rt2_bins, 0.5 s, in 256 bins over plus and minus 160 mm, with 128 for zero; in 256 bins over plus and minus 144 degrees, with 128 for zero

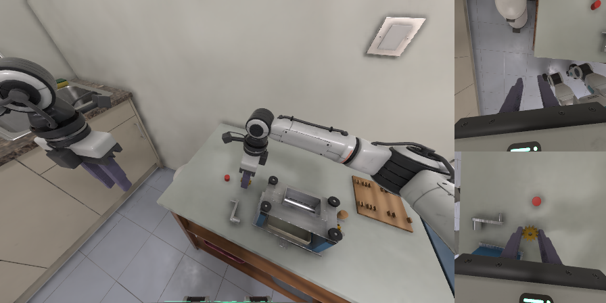R 473 -71 39, 0 5 -100, 95 -32 -1, 39. L 369 290 177, 0 0 -100, -19 -98 0, 37. Base. Head 0 46. Camera 151 0 525, 70 0 -72, 0 -100 0

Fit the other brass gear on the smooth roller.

0 118 113 215 150 137 112 254 128 128 128 128 128 128 182 128 128 128 128 128
